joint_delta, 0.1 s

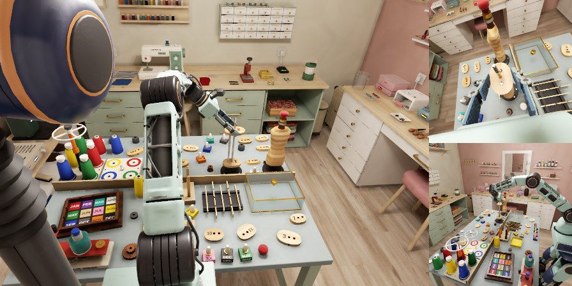R joints -3 48 -13 65 -39 67 -80, 656 -237 1108, 1 -71 -71, -100 -1 -1, 56. Torso joints 419. Base. Camera -282 -54 1683, 82 -9 -57, -9 -100 3

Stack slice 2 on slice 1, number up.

R499529499520496464533491
